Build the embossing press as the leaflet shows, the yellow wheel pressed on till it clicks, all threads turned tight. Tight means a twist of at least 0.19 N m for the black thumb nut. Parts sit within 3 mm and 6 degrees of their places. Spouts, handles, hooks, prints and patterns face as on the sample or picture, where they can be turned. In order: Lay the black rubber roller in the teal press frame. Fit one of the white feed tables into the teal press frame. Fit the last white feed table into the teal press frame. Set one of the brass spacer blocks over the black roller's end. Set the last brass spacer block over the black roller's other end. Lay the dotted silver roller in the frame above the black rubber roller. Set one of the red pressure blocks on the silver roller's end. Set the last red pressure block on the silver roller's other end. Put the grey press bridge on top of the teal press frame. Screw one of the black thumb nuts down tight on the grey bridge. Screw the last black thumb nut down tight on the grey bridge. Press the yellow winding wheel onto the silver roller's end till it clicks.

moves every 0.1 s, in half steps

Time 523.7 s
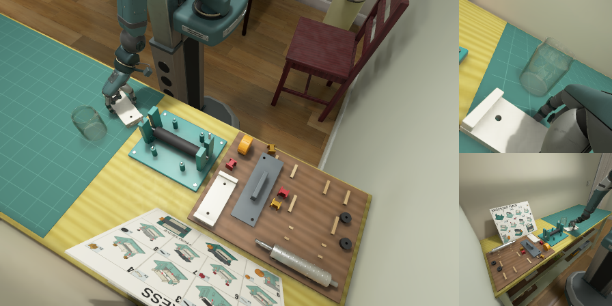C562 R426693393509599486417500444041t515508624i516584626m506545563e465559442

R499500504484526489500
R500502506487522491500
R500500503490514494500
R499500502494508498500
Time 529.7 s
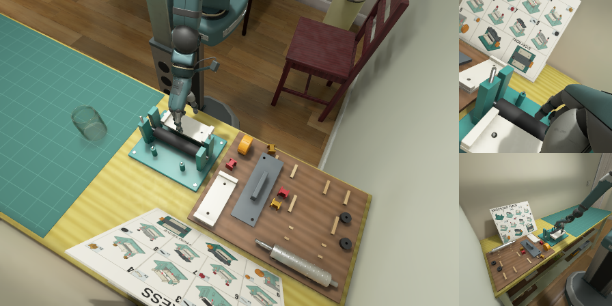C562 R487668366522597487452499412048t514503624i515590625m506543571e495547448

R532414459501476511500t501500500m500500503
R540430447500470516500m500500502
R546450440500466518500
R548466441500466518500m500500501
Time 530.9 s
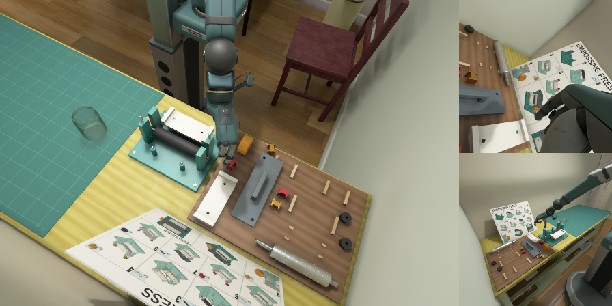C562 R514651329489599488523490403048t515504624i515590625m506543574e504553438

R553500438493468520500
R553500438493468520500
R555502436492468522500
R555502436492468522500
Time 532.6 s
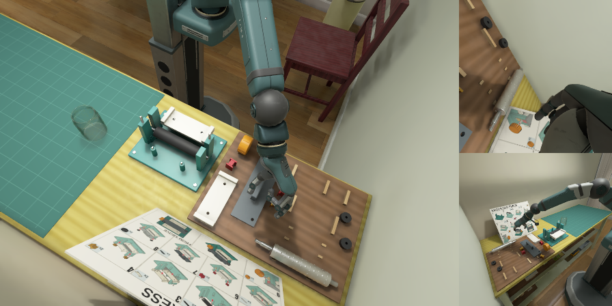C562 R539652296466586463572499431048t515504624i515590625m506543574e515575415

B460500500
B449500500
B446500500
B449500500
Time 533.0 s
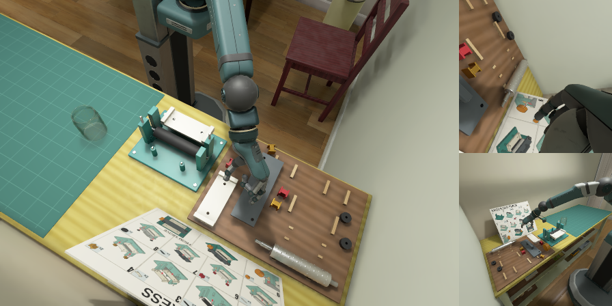C562 R522651305466586463572499431048t515504624i515590625m506543574e499575424

B460500500
B476500500
hold
hold
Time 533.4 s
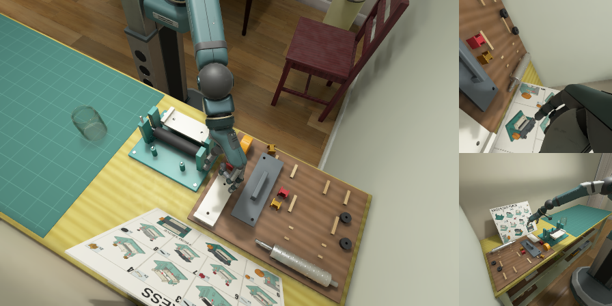C562 R512651311466586463572499431048t515504624i515590625m506543574e488575429

hold
hold
hold
hold
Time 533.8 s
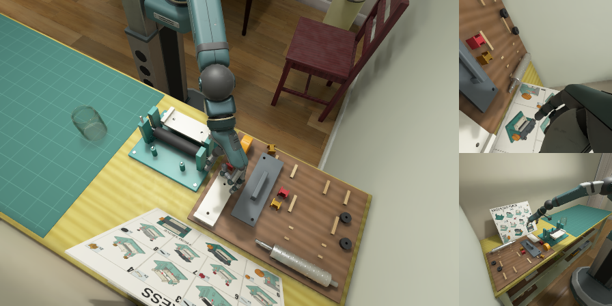C562 R512651311466586463572499431048t515504624i515590625m506543574e489575429

hold
hold
R499524502t500497500i500503500
R500552500
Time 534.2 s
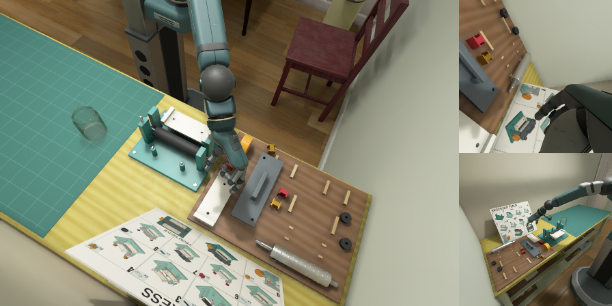C562 R512653311466586463572499431049t515503624i515590625m506543574e489575429

R498584499i500503500
R498600499
R499608502
R500602503
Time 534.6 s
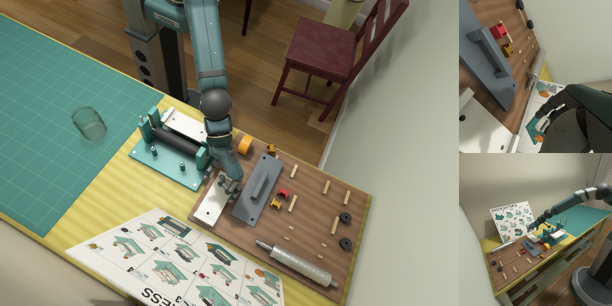C562 R512672311466586463572499431053t515501624i515593625m506543574e490583424

R500582503
R500556500
R500528500
hold
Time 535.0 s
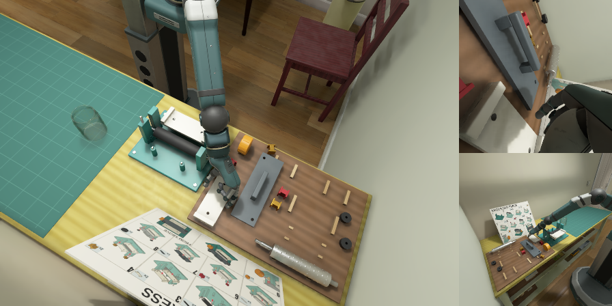C562 R512685311466586463572499431053t515501624i515593625m506543574e490590420

hold
hold
R502514501
R502528501502500501500
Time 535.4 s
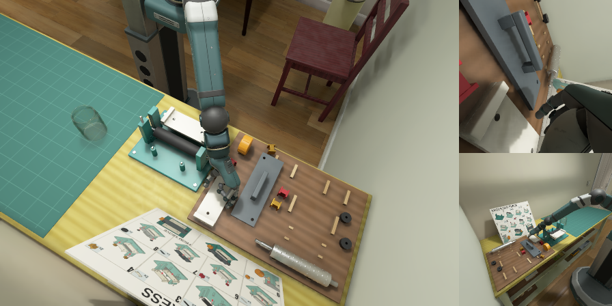C562 R512687311466586463572499431053t515501624i515593625m506543574e491591420

R502534501
R501526498
R500516500
hold
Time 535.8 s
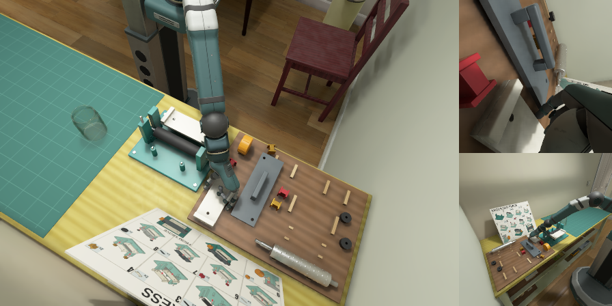C562 R512691311466586463572500431053t515501624i515593625m506543574e491594418

R500502500500500500500
hold
Rt500505500i501495500
hold
Rt500501500i500494500
R498502499i500493500
hold
Ri501493500
Ri501493500
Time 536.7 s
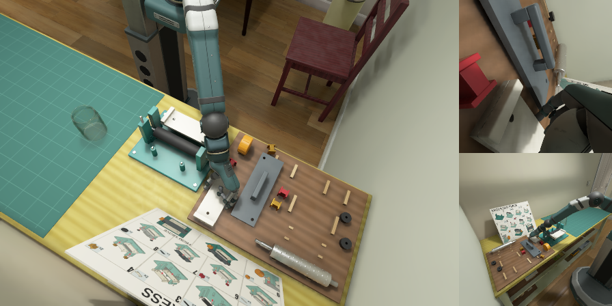C562 R512691311466586463572499431050t515500624i514587625m506543574e491594418

hold
Rt500506501i501495501
Rt500512501i501490501m500500498
Rt501519500i502484499m500500497
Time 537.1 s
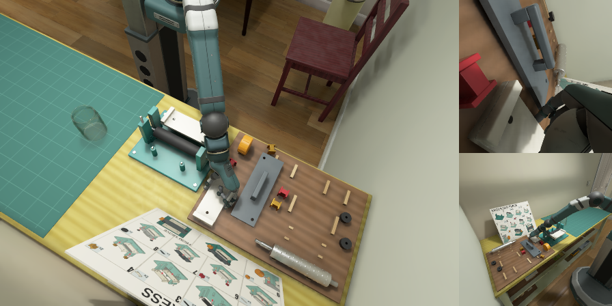C562 R512691311466586463572499431048t515501624i514584625m506543573e491594418

Rt501519500i502483499m500500497
Rm500500497
Rm500500497
R500500497m500500497
R500488497m500500497
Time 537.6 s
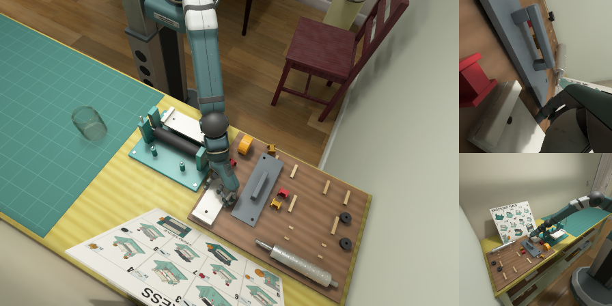C562 R512691311466586463572499431046t515502624i514582625m506544568e491594419

R500474497
R501462498m500500497
R499464502
R497478500t500516500m500500497
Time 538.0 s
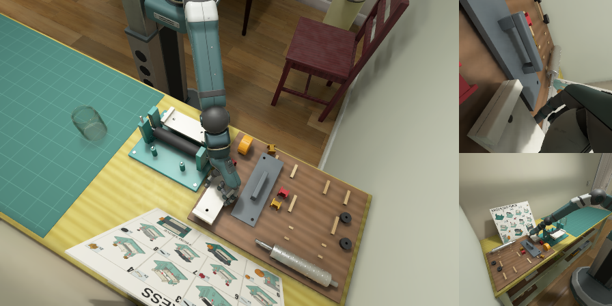C562 R512685311466586463572499431044t516504625i515582626m506544565e491591420

R498490499
hold
Rm500501499
R500496500
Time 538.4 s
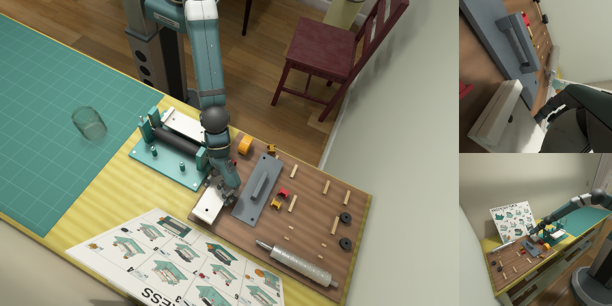C562 R512685311465586463572500431045t516504625i515582626m506544563e491590420

R500476500
R499448502
R489420507
R475406510499502502500
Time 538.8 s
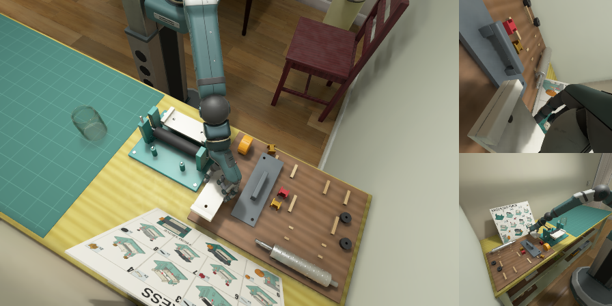C562 R511673311465586463572500431045t516504625i515582626m506544563e490585423

R456404515500506500500
R436416522500510500500
R420430529500512500500
R410444534500512500500
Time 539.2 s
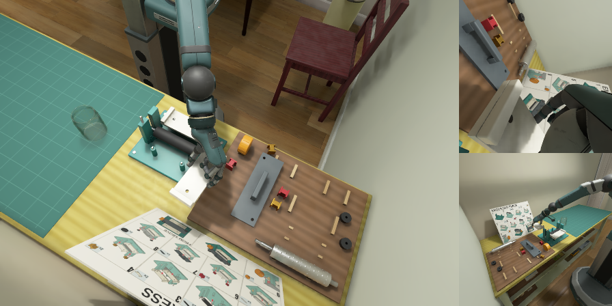C562 R497657316463586465567499426045t516504625i515582626m506545563e484572431

R402458535500514500500
R396468535502516501500
R395478537502516501500
R394484538500516503500
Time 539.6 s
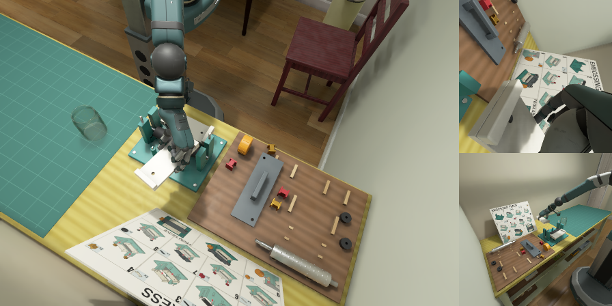C562 R477651324459586469559499419045t516504625i515582626m506545563e477563439

R392490540499516502500
R392492540500518500500
R394496547502518501500
R398498552502518501500
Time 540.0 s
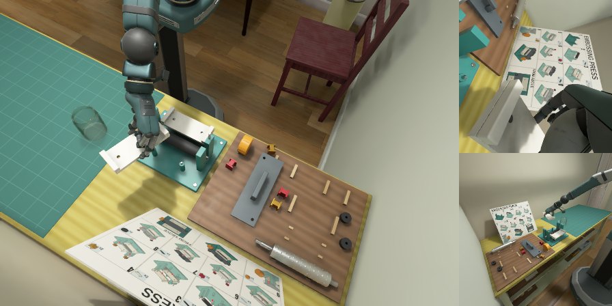C562 R455650334455586475548499413045t516504625i515582626m506545563e470558445

R401498560500518503500
R406498564500518503500
R409498570500518503500
R414500573502518501500
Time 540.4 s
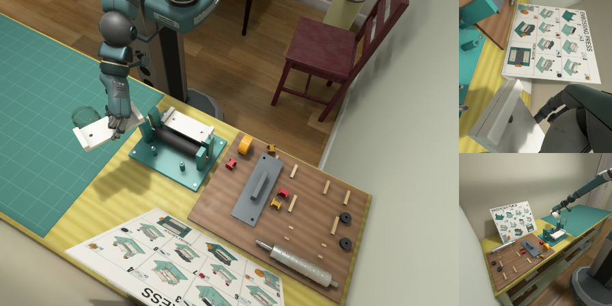C562 R437650347452585480537499407045t516504625i515582626m506545563e465553453

R417500579500518500500
R423500584500518500500
R430502591502518501500
R436506593502516501500
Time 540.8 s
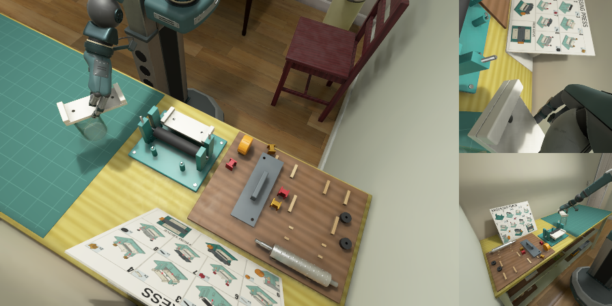C562 R422650365449585486525499403045t516504625i515582626m506545563e462548462

R439512596502518501500
R439518596502518501500
R441528594502520501500
R442536592502520501500
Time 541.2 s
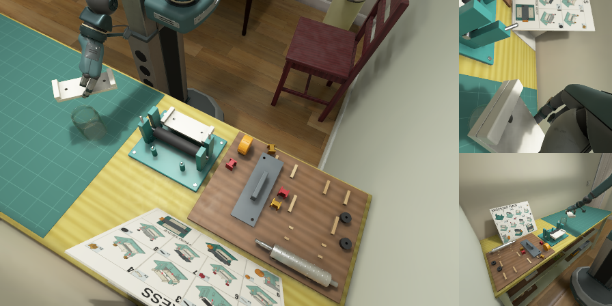C562 R411655385448585493512500401045t516504625i515582626m506545563e461546471

R446548585502520501500t502516500
R450560581500518503500
R456574570500516503500
R463586558502514501500
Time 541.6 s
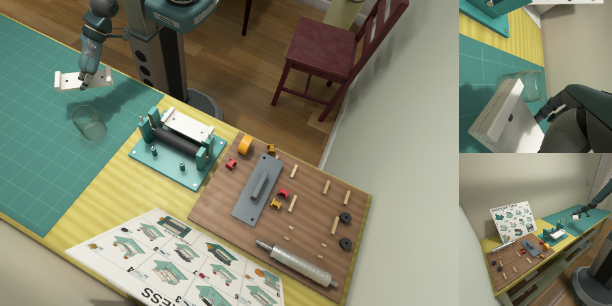C562 R402668400446584499500499400045t517504625i515582626m506545563e456547469

R472594542502510501500t499516500
R481594528500508500500
R490576515
R496554507
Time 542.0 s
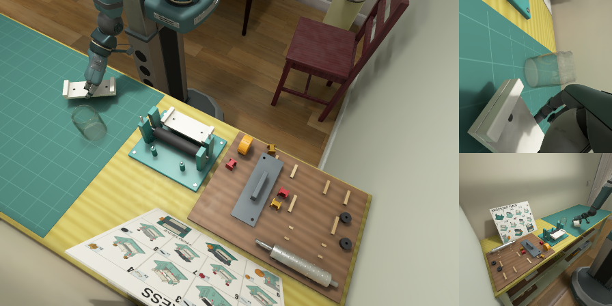C562 R399686405447584502495500400045t517504625i515582626m506545563e444556458

R499526504
R500508503
hold
hold
R498516499
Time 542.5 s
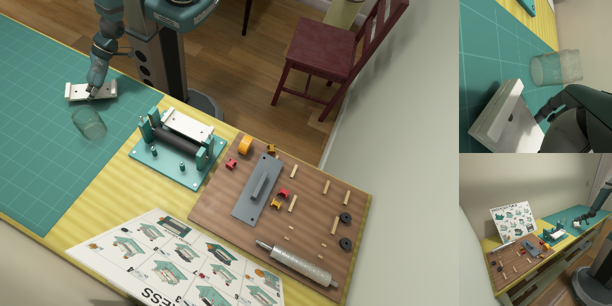C562 R399688406446584502495500400045t517504625i515582626m506545563e442558455

R498530499500502497500
R498528499499506492500
R497512497499512486500t498515500
R496502499497520479500
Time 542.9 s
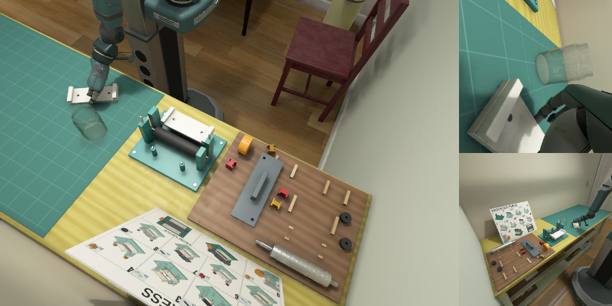C562 R398693405451587504491500400045t516504625i515582626m506545563e439561452

R494498500495526475500
R493498499494528474500
R494498500494530474500
R494498500492530475500t502515500
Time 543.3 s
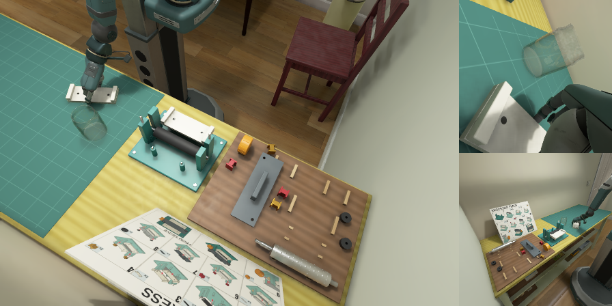C562 R398693405469595509471499404045t514504625i515583626m506545563e439560454

R494498500493530478500
R493498502490532478500
R493498502490532478500
R495498503488532480500
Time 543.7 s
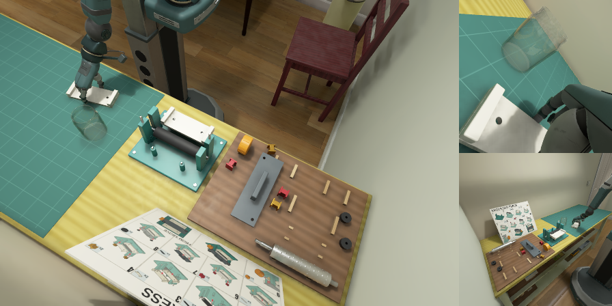C562 R397693405487599507451499413045t515504625i515582626m506545563e438560455

R495498503487532481500
R496500505487532481500
R495500506486532483500
R495500506485532484500
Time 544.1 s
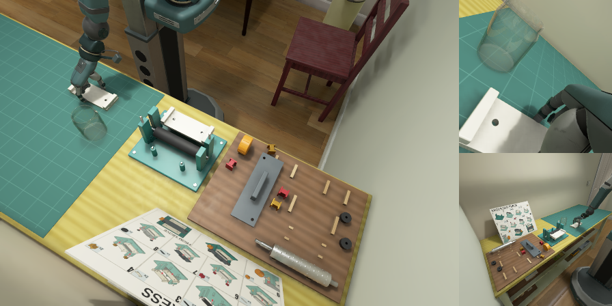C562 R397693406500600499432500427045t515504625i515582626m506545563e437560456

R496500505485532484500
R498500506483532486500
R498500506482532487500
R498500506479532487500
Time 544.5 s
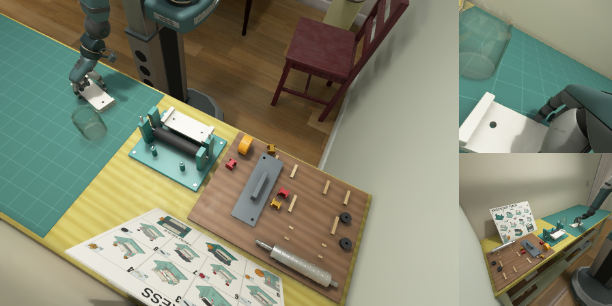C562 R397693406509599485417499445045t515504625i515582626m506545563e436560456

R499502507479532487500
R499502507478530489500
R499502507477530490500t503515500
R499504507477530490500
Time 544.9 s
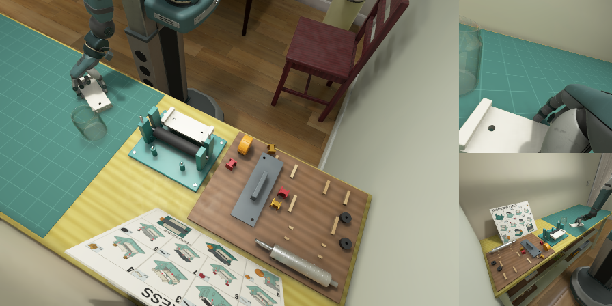C562 R397693407512594467407500464044t515504625i515582626m506545563e435561456

R499504507474528491500
R502504507473526495500
R502504507473524495500
R500504506480518496500
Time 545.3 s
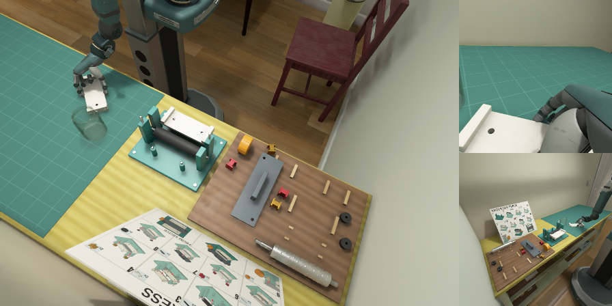C562 R397693407509585448402500483044t516505625i515582625m506545563e432564454

R499504504486512498500
R500502503493506499500
hold
hold
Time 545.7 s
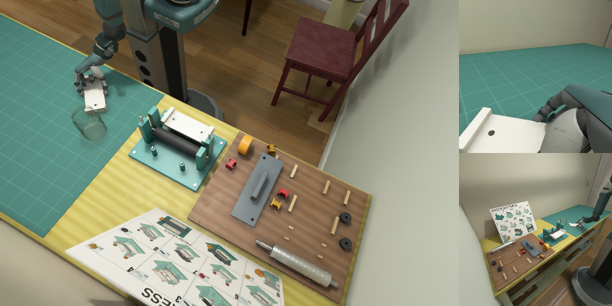C562 R397693408507581442401500488044t516504625i515582625m506545563e431566453

R500502500504496501500
R500500497511492502500
R498500496517486501500
R500498494521482503500
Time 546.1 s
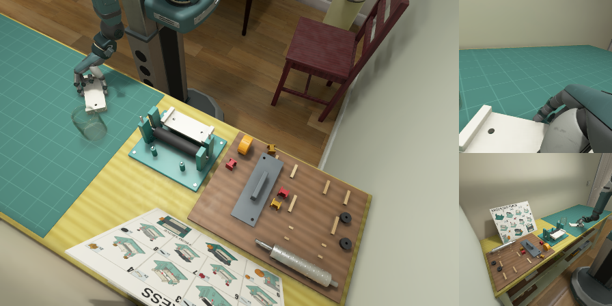C562 R397693408509585448401500483044t517504625i515582625m506545563e432564455

R499498492525478505500
R501500490523476507500
R502500491523476507500
R502500491522476505500
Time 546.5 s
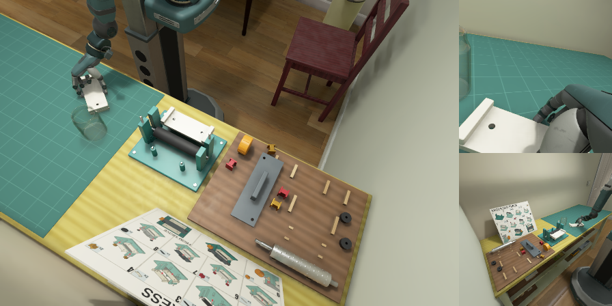C562 R396693407511593465405499468044t518504625i515582625m506545563e434562456

R502500491520476507500t498515500
R503500490518478507500
R504500493513482506500
R504500495509488505500
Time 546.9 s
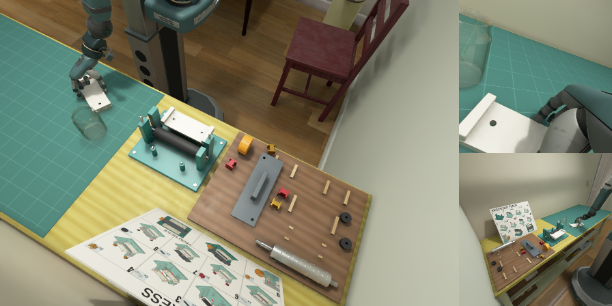C562 R396693407511597478411500453044t518505625i515582625m506545563e436561457

hold
R503500497502498501500t497515500
hold
hold
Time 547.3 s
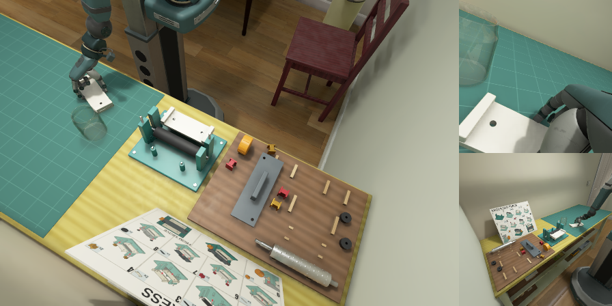C562 R397693407511597480413500451044t517505625i515582625m506545563e436560457

R500480500
R501454498
R504426495500498500500
R508412491
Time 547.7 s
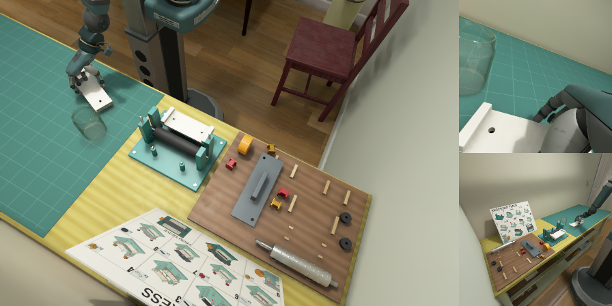C562 R397685406511597480413500450044t514505625i515582625m506545563e441555461

R513404482500494500500t501515500i501486499
R522404471500492500500
R532410459500488500500
R539420449500486500500
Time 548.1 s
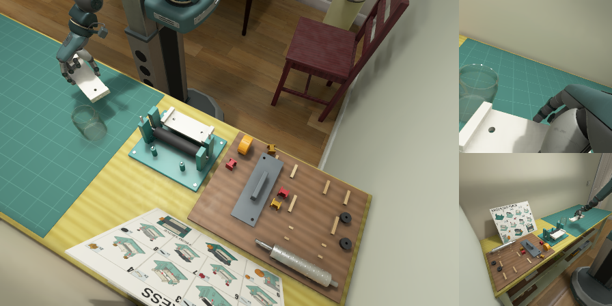C562 R401666401512597481416500446044t514505625i515582626m506545563e453547472

R546430437500482500500
R553440429500480500500
R558452423500480500500t502514500
R562462421498480499500
